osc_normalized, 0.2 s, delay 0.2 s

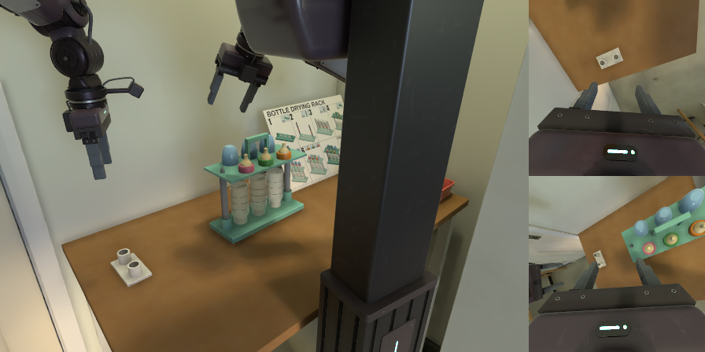R 307 76 384, 39 27 -88, -11 -94 -33, 69. L 299 361 293, 0 0 -100, -97 26 0, 69. Base. Camera -421 394 556, 79 -45 -41, -50 -87 -1

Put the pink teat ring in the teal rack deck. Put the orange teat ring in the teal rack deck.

done
